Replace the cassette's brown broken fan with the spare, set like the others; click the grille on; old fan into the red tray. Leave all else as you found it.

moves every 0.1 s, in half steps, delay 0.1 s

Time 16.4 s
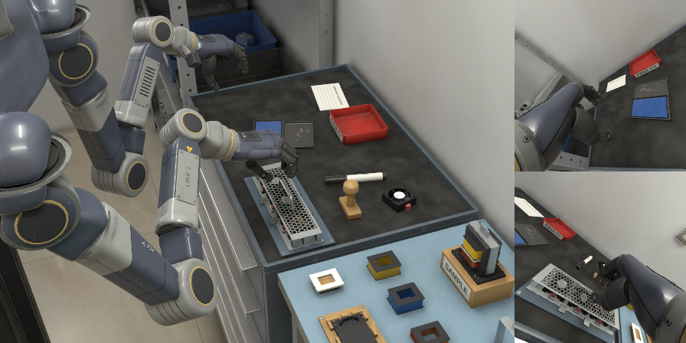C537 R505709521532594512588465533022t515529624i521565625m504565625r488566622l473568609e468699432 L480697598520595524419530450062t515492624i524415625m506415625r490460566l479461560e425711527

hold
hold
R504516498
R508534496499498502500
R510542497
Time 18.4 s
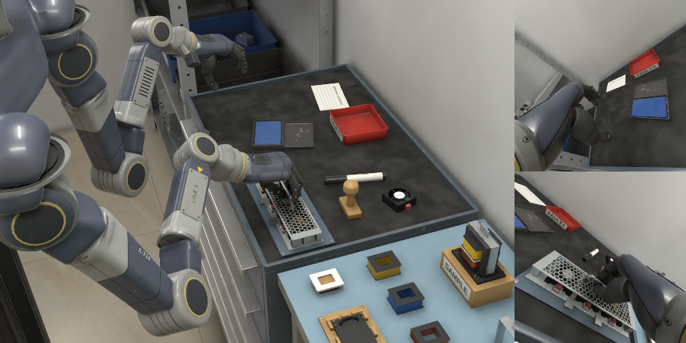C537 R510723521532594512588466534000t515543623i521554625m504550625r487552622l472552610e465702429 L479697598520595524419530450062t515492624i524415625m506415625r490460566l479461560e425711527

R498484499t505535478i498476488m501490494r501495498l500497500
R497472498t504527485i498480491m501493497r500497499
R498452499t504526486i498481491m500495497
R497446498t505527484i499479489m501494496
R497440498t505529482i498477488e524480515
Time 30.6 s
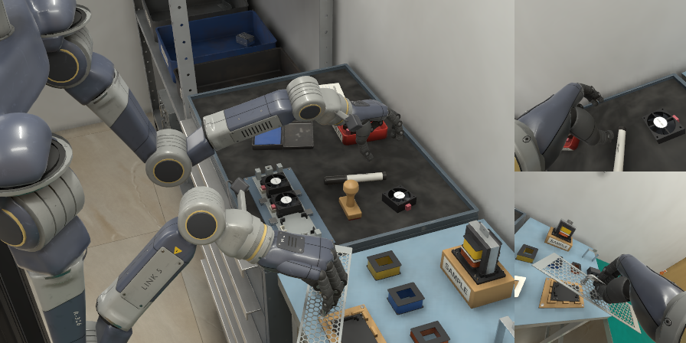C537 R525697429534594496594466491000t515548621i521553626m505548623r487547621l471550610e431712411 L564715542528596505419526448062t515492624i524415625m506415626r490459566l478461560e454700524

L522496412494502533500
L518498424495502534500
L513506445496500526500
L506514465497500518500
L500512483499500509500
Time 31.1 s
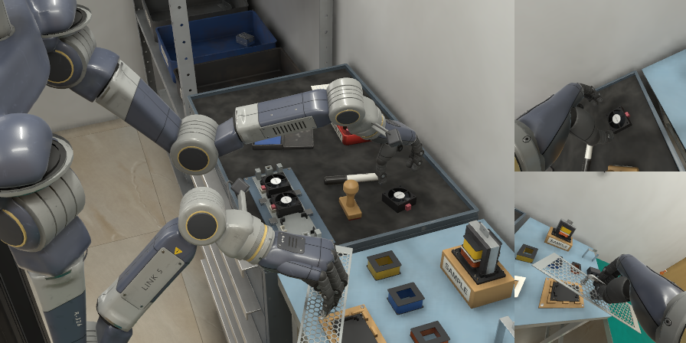C537 R525697429534594496594466491000t515548621i521553626m505548623r487547621l471550610e431712411 L568716524503600501415503447062t515492624i524415625m506415626r490459566l478461560e468688518

L499504494
Rr501498499
L497498500500500500500
hold
hold
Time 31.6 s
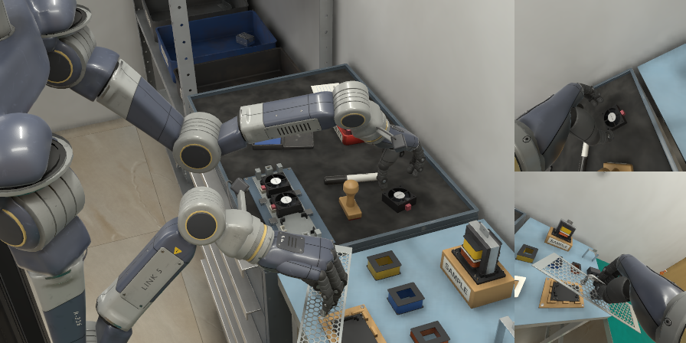C537 R525697429534594496594466491000t515548621i521553626m505548623r488547621l471550610e431712411 L568717523501600501415501447062t515492624i524415625m506415626r490459566l478461560e469687518

hold
hold
L499498502
hold
L499500502
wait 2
L497498500
L499508502
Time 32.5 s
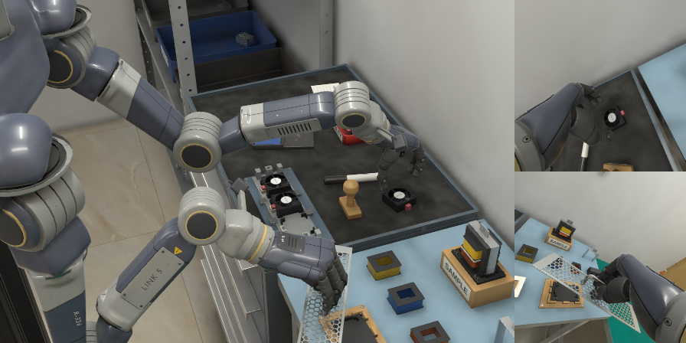C537 R525697429534594496594466491000t515548621i521553626m505548623r488547621l471550610e431712411 L568717523501600501415501447062t515492624i524415625m506415626r490459566l478461560e469687518

L502526501
L502536501
Rl501500500 L502536501
L500532500t500495500i500505500m500505500
L497528500
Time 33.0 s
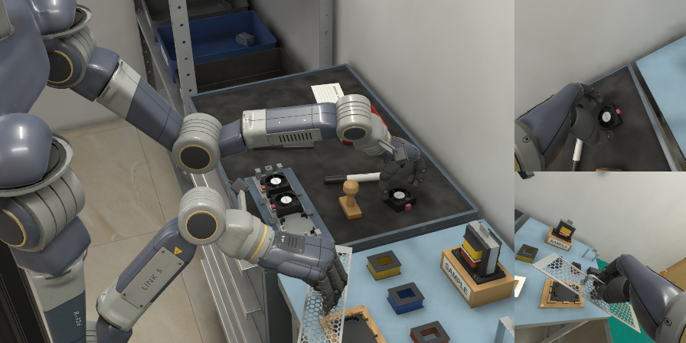C537 R525697429534594496594466491000t515548621i521553626m505548623r488547621l472550610e431712411 L569726524501600501415501447060t515491624i524416625m506415626r490459566l478461560e468688518

L497520500t500495500i500505500m500505500
L497508500t500496500i500505500m500505500
L497502500t500496500m500505500
Lt500496500i500503500
Lt500494499i500503499m500503499
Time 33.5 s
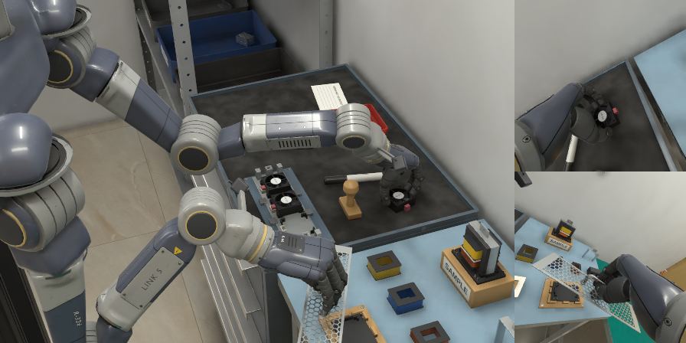C537 R525697429534594496594466491000t515548621i521553626m505548623r488548621l472550610e431712411 L569729524501600501415501447047t515485624i524423625m506423625r490459566l478461560e468689518

Lt501479496i499510498m500509497r500500498l501499498
Lt503467491i499516497m500516495r500500497
L497490500t502470493i499514498m500514496l501500497
L497476500t502473494i499515498m500514496r500500497l501500497
L499452502t501478495i499512498m500512497r500500497
L500428500t501483497i499509499m500509498l500500498
L496410499500502497500t501487498i499507499m500507499r500500497l500500498
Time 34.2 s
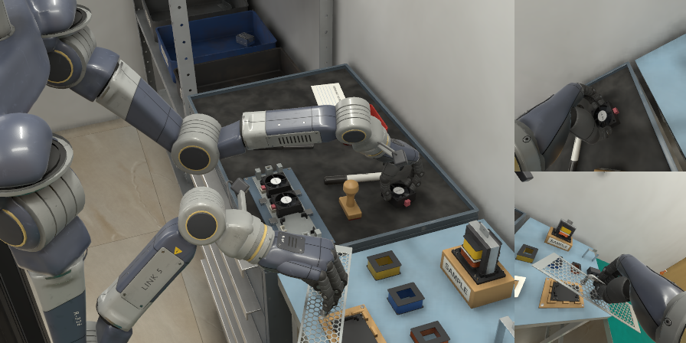C537 R525697429534594496594466491000t515548621i521553626m505548623r488548621l472550610e431712411 L569722524501600501415501447044t515483624i524424625m507424625r490459561l479460555e469687518

L490400497501506496500t501491499i499505499m500505499l500500498
L481414496503514492500t501493499i499504499m500504499r500499497l500499498
L471446492505524486500t501495500i500503500
L464476489505530484500t501493500
L461492489504530481500t501489499i500505500m499505499r500499500
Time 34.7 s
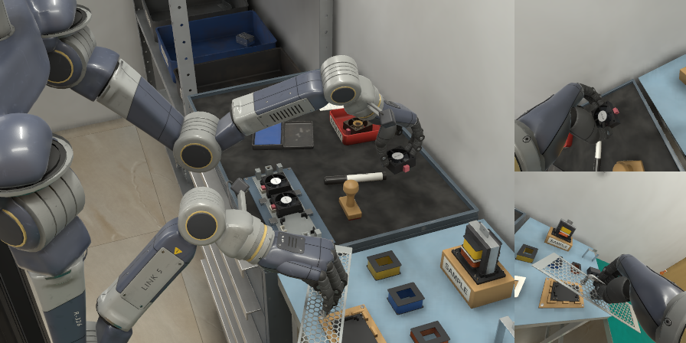C537 R525697429533594496594466491000t515548621i521553626m505548623r488548621l472550610e431712411 L565702522510599503409511460046t515485624i524424625m507424625r490459558l479460553e465691519

L463498490504530481500t501486498i499506499m499506499r500499499l500499499
L463500490504532481500
L463500490506532482500t500489498m500505499r499499498l500499499
L461502489505532484500t500490499i500505499
L461500489505534486500t500491499l500500499
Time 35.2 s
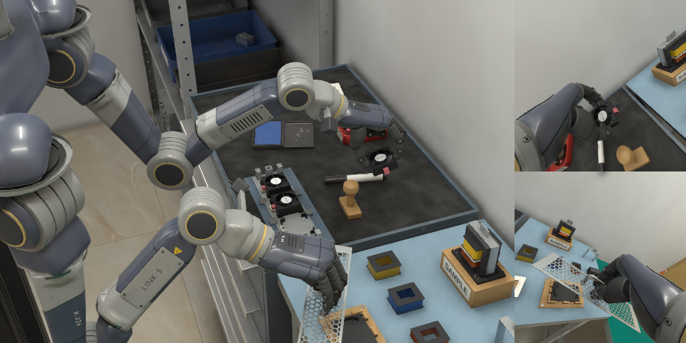C537 R525697429534594496594466491000t515548621i521553626m505548623r488548621l472550610e431712411 L556701519529596502405529489046t516484624i524424625m506424625r490458556l478458552e449703523

L461500486507534490500
L461500486509534494500t501489499
L459500488511536498500t501488499
L459498488512536501500
L461498486512534501500
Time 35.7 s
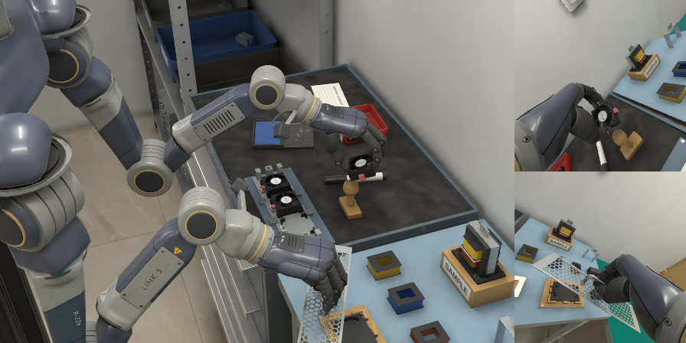C537 R525697429534594496594466491000t515548621i521553626m505548623r488548621l472550610e431712411 L545701515535594499409534523046t516485625i524424625m506424625r490457556l478458551e441707526

L462498487512534501500t500489499
L461500489510536503500
L459500488510536503500t500490499
L461498486509536504500t500491499m500504499
L462498487508534506500
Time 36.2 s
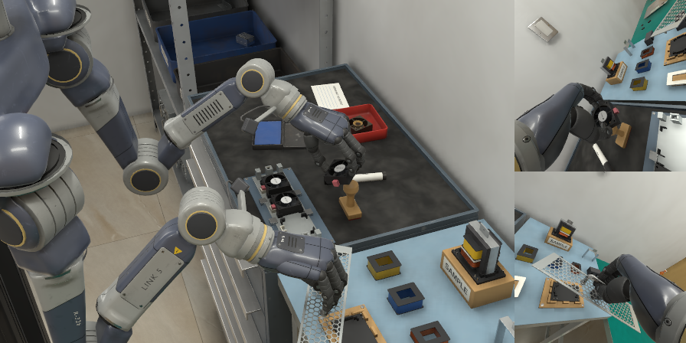C537 R525697429534594496594466491000t515548621i521553626m505548623r488548621l472550610e431712411 L535702512533594497422529556046t515485625i524424625m506424625r490457556l478458551e439707528

L465496487509534509500i499504500
L467498488508534513500
L467498488507532517500
L468498489506532519500
L468498489504532518500
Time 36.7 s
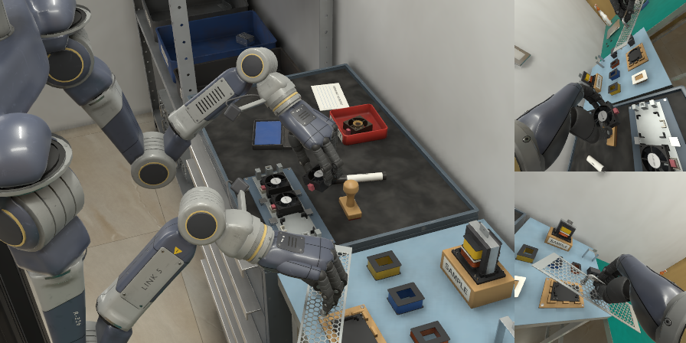C537 R525697429534594496594466491000t515548621i521553626m505548623r488548621l472550610e431712411 L525701508521598496442516580046t515485625i524424626m506424625r490457556l478458551e445704531

L468502489504532518500
L469506488506532519500t501492498r500500501l501500501
L471528489505528516500
L477562491505522514500t500492499
L483578493503514510500t500489499i500506499m500505499
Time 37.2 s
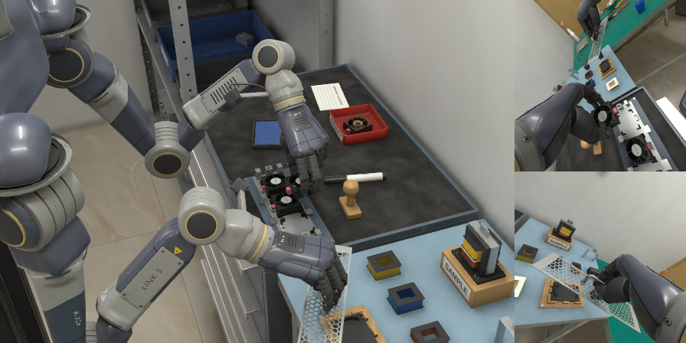C537 R525697429534594496594466491000t515548621i521553626m505548623r488548621l472550610e431712411 L517706505504600497465504594046t516485624i524424626m506424625r490457557l478458552e448702533

L492570497t500485499i500507499m500507499
L496554499t501485498r500500499
L497538500l500500499
L500522500t501488498i499506499m500506498r500499499
L498510499t501491499i499505500m500505499
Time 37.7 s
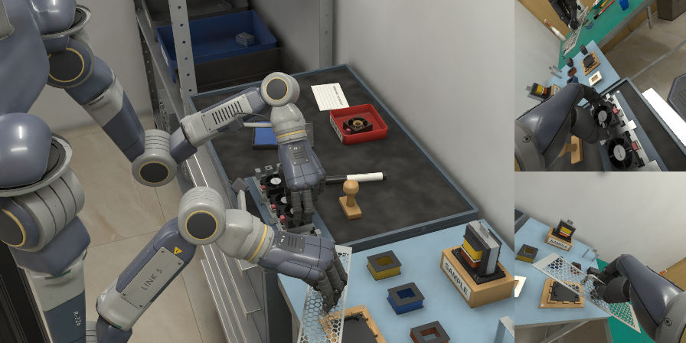C537 R525697429534594496594466491000t515548621i521553626m505548623r488548621l472550610e431712411 L515722505500600498469502595045t515484624i524424626m506424626r490458556l478458551e442705531

Lt501493499i499504499m500504499
Lr500501501l501500501
Lt500493499m500503499r500501502
Lt500491499m500504499l501501502
Lt500486498i500506499m500506498l500500501
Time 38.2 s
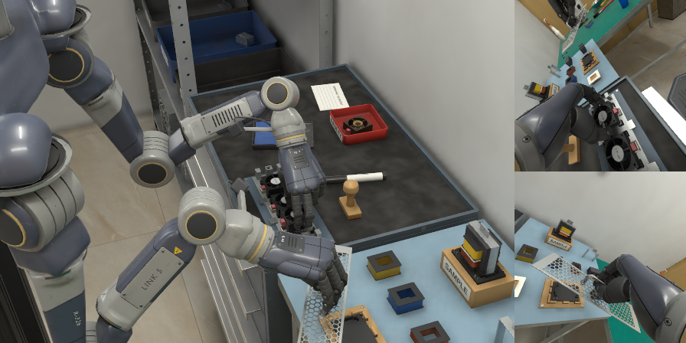C537 R525697429534594496594466491000t515548621i521553626m505548623r488548621l472550610e431712411 L515723505500600498469502595046t516485624i524424625m506424625r490458557l479459552e442705531

L500500500t501484497i500507499m499507498r500499499l500500499
L503502500500500503500
L501502498t501485498r500499498
L498504499499500502500t501486498
L498506499
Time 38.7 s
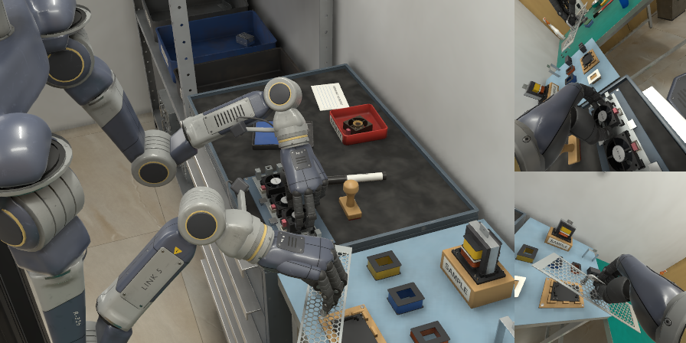C537 R525697429534594496594466491000t515548621i521553626m505548623r488548621l472550610e431712411 L516724504499600498469502595045t516484624i524424625m506424625r490457556l478459551e443705531

L499506502t501487499m500506499
L497504500i499506500
L497504500
L498504499t500494499i500503499m500503499
L498504499t500500499i500500499m500501500
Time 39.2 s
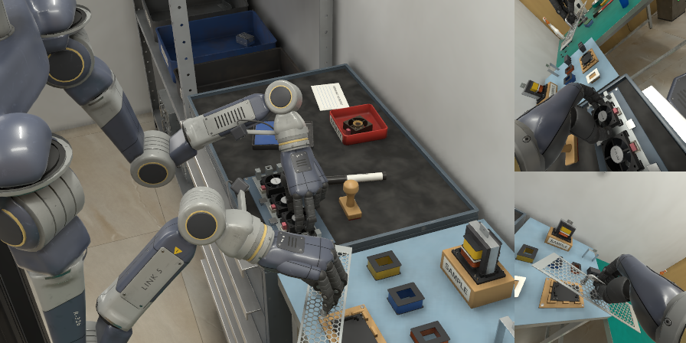C537 R525697429534594496594466491000t515548621i521553626m505548623r488548621l472550610e431712411 L516726505499600498469502595045t516484625i524424626m506424626r490457556l478459551e442705531

Lt500502500i500499500m500499500
Lt500502500i500497500m500497500
Rr500499499 Lt500503500i500496500m500495500
L497498500t500503500i500495500m500493500r500501502l500501501
L498496499m500492500r500500504l501503503
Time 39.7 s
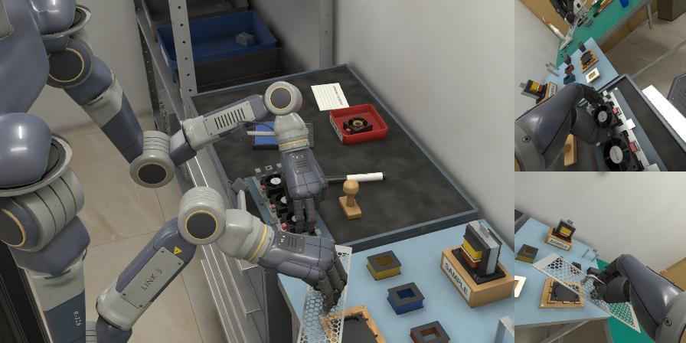C537 R525697429534594496594466491000t515548621i521553626m505548623r488548621l472550610e431712411 L516726505499600497469502595052t515488624i524420625m506423625r490457556l478459551e442705531

Rr500499500 L498494499t500501500m501492500r500501504l501502505
Rl502500500 Li500497500m501493500r500503504
Lt499501500m501494501r500503504
Rr500498499 Lr500501504l500499503
Rl501499500 Li500497500m501495501r500499503
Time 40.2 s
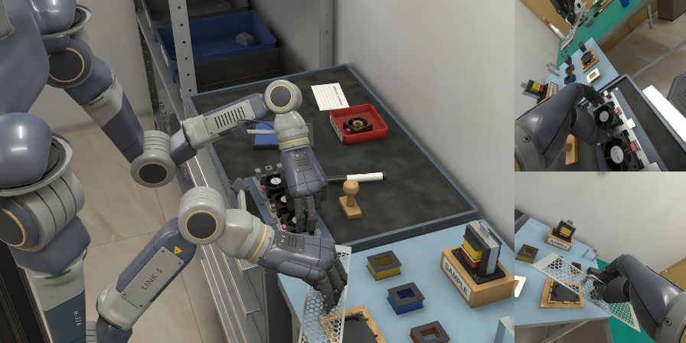C537 R525697429534594496594466491000t515548621i521553626m505548623r487548622l472550610e431712411 L516725505499600498469502595055t515488624i524418625m506418625r490460563l479461556e442705531

Lt499502500r500500502l500500502
L498492496m501495501r500500502l500500502
L498478496
R495500514501498498500 L498454499
R491502540501494498500 L497432500i500501500m500501500
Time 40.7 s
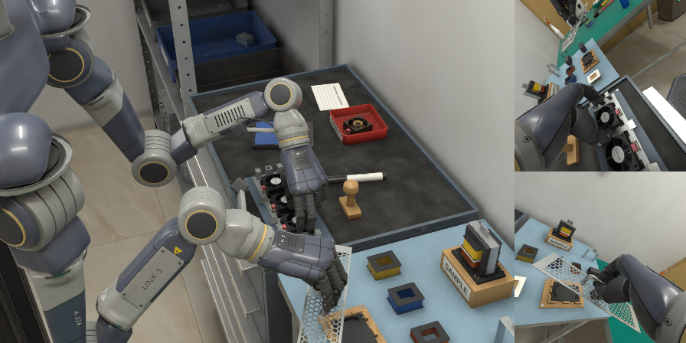C537 R525697429534594496594466491000t515548621i521553626m505548623r487548621l471550610e431712411 L516722504499600498469502595060t515490624i524416625m507413626r490460566l478461560e444704532

R487502569500490497500 L494422515502496494500t500509500i500492500m499494499
R483504591501486496500 L486430539501486486500t501511500i500490500m499493499
R482504603502484497500l501500500e528498488 L478448558500478480500
R480504606502484497500e547496487 L475472566499476477500m500497500
R482504603502484497500e555492493 L476486571500474476500t500501500
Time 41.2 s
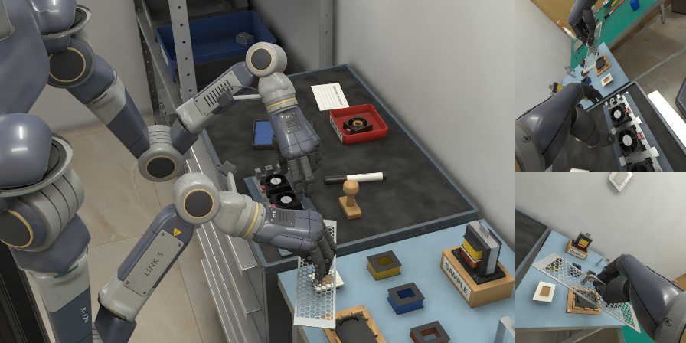C537 R521698452537593502593463501000t515548621i521553626m505548623r487548621l471550610e436712409 L513705514511599499458506591079t515500624i524406625m506406625r490460566l478460560e441705533

R484506604502484497500 L474490573501472478500
R482504606502484497500 L475488578501470481500
R481504605502484497500 L472488586501468486500
R481504605502482497500 L471486590500466490500
R482504603502482497500 L472484593499464494500
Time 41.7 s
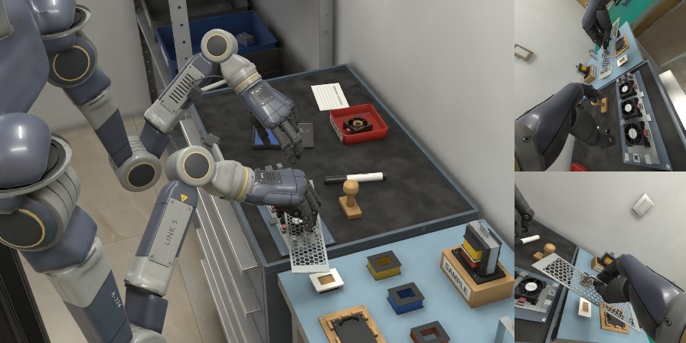C537 R517700482539592509591460515000t515548621i521553626m505548623r487548621l471550610e454708413 L507701536529596505436515575080t515501624i524406625m506406625r490460566l478460560e430709532

R482504603502484497500e561474539 L472484596500464497500
R482504603504484498500e557472544 L472486596500464500500
R483508601504484498500 L472484596500464500500
R483518599502484497500 L472484596498464499500
R484534583502486497500 L472484596498464499500
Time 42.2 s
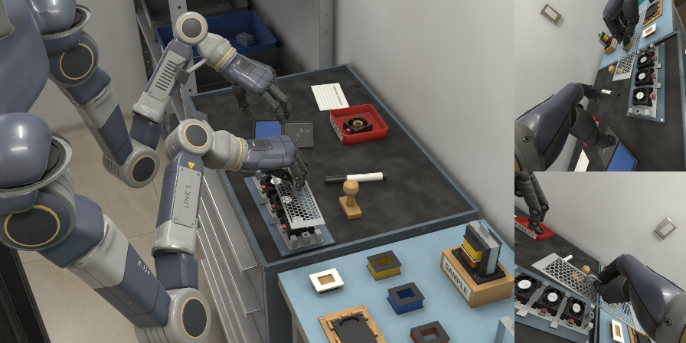C537 R512703511539591516586458528000t515548621i521553626m505548623r487548621l471550610e467701425 L499697564528595513415518549080t515501624i524406625m506406625r490460566l478460560e430708536

R490556555501490498500 L472484596500464497500
R494562525 L474484583501468498500
R496548505 L480486562500474500500
R498526499 L486490539500482500500
R500512497 L494496518
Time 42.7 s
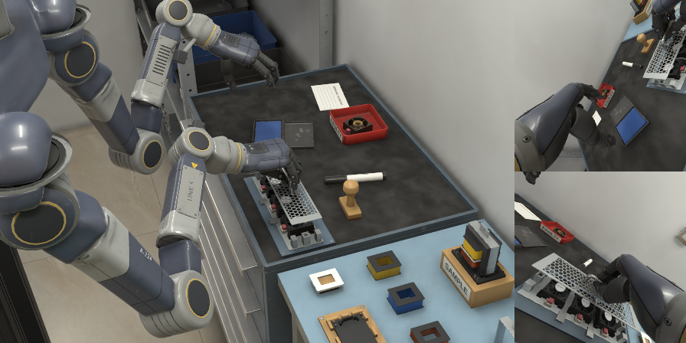C537 R510716522539590518584457532000t515548621i521553626m505548623r487548621l471550610e465702427 L493694587524595519404520522080t515501624i524406625m506406625r490460566l478460560e433706542

hold
L498498499
hold
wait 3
R498498496 L498498496
R499498494 L499498494
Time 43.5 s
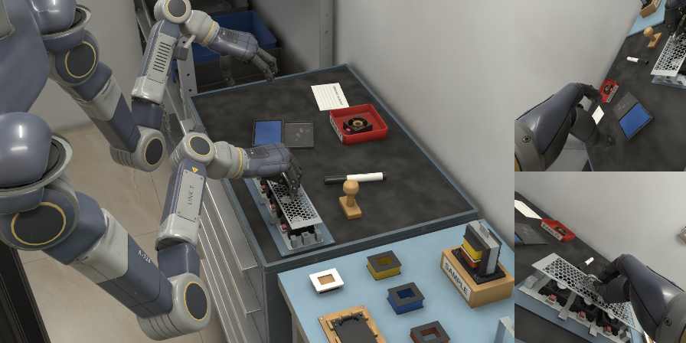C537 R511717522539590519584457532000t515548621i521553626m505548623r487548621l471550610e464702427 L493694588524595520404520520080t515501624i524406625m506406625r490460566l478460560e433706543

hold
L498498496
hold
hold
R495508496502498497500
R494518495504498495500e493506485
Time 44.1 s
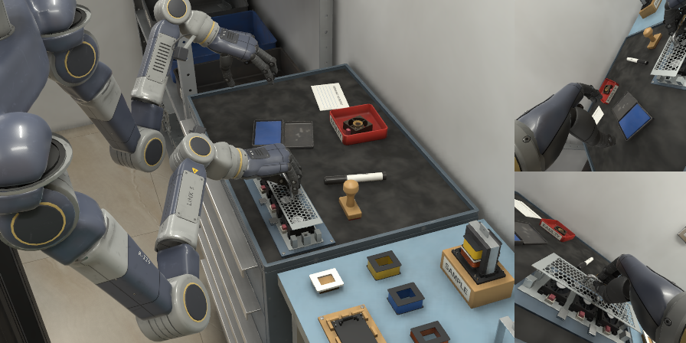C537 R511717522539590519584457532000t515548621i521553626m505548623r487548621l471550610e463703426 L493694588524595520404520520080t515501624i524406625m506406625r490460566l478460560e433706542

R494520495
R497516498501500498500
R500514497
R500512497r501498499
R497514498
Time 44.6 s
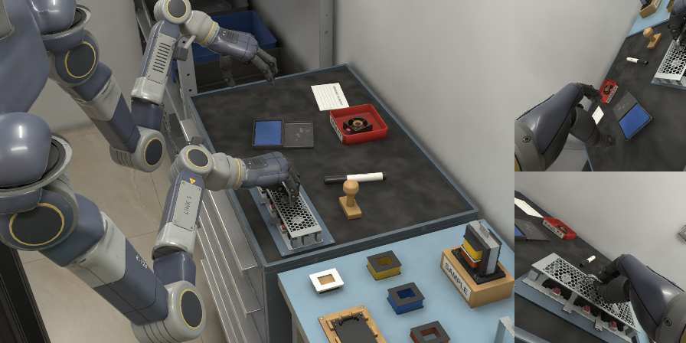C537 R510722521541589520583454532000t515548621i521553626m505548623r487548621l471550610e462704424 L493694588524595520404520520080t515501624i524406625m506406625r490460566l478460560e433706542

R497518498
R497522498
R497528498
R497530498
Ri498476488r501496498l501499499
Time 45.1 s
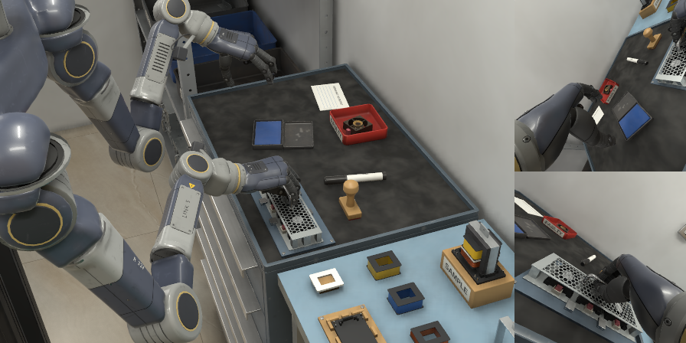C537 R510724522543588521582453532000t515549621i521553626m504548622r488547621l471550610e461704424 L493694588524595520404520520080t515501624i524406625m506406625r490460566l478460560e433706542

R495516496
R495504496
R495494496t506529481
R495484496
R495484496l502499500
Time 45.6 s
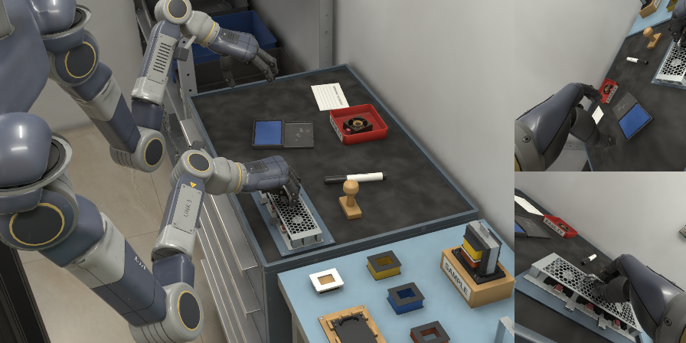C537 R510724522541589520583455533000t515549621i521554626m504548623r488545620l471550609e462704424 L493694588523595520404519520080t515501624i524406625m506406625r490460566l478460560e433706542

hold
Rm500492496
hold
Rt504524486i498481491m501494497r500498499l501500500
R497488498t502508497i500493498m502499500r500499500
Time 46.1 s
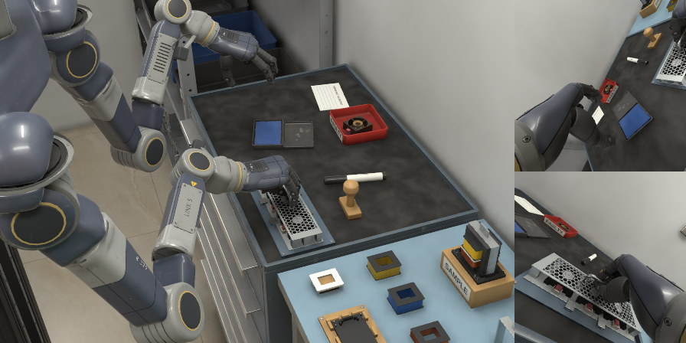C537 R510724522540589520583455533000t514549621i521554626m503546623r488546620l471550610e461704424 L493694588524595520404519520080t515501624i524406625m506406625r490460566l478460560e433706542

R497492498t500499500i499501500m501502501r500501500l500501500
R495490496t500498500i498502500m500504501r500502500l499502500
R495490496t499497500i499503500m500505500r500504500l500503500
R497490498t499496500i499503499m500506500r500504499l501505500
R498490499t499485502i500510499m500515502r500516500l501518500
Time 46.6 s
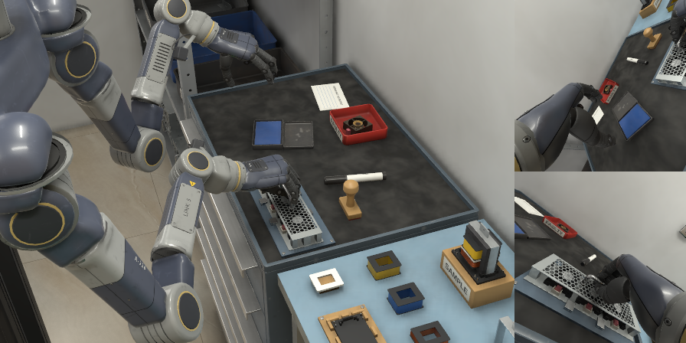C537 R510723521541589521583455532000t516546622i521557626m504549623r488550621l471552610e461704424 L493694588524595520404520520080t515501624i524406625m506406625r490460566l478460560e433706542

R498492499t499482502i500510499m500512501r500516500l501515500
R497492498t500483502m500512501r501517500
R490478493t500492501r500507500l501505499
R481462489t500497501m500505501l501504499
R476448485t500491500i500509500m500511500r500508501l501511500e509494501
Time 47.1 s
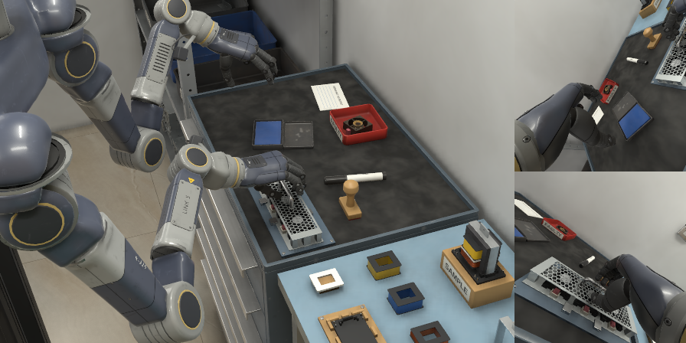C537 R509718521541589521583454532026t515526624i521568625m504566625r488569621l472569609e462704424 L493694588524595520404519520080t515501624i524406625m506406625r490460566l478460560e433706542

R473434486t500483500i500517500m500517500r500514501l500515500
R472420484m500515500r500514500l501512500
R470414483
R473428486l500504500
R481448489m500501500
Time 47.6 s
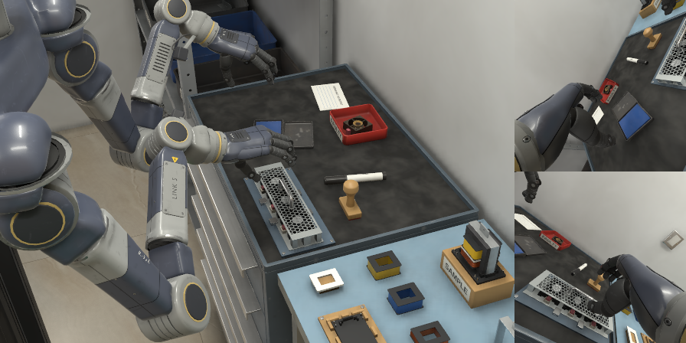C537 R501698517541589521583454532059t515510624i521584625m504584625r488584621l473584609e466701428 L493694588524595520404520520080t515501624i524406625m506406625r490460566l478460560e433706542

R487470493r500501500
hold
hold
hold
hold
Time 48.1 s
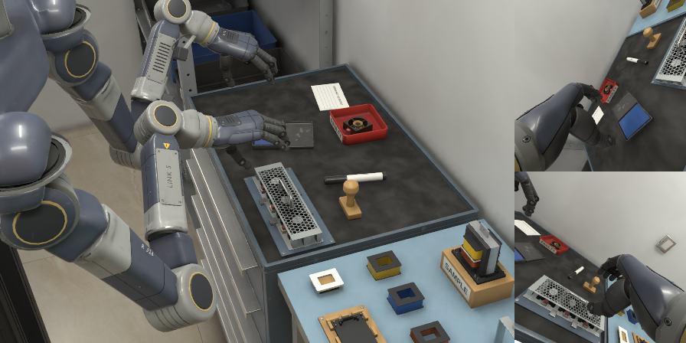C537 R500693516541589520583454532060t515509624i521584625m504584625r488585621l472587609e467700430 L493694588524595520404520520080t515501624i524406625m506406625r490460566l478460560e433706542

hold
hold
hold
hold
hold
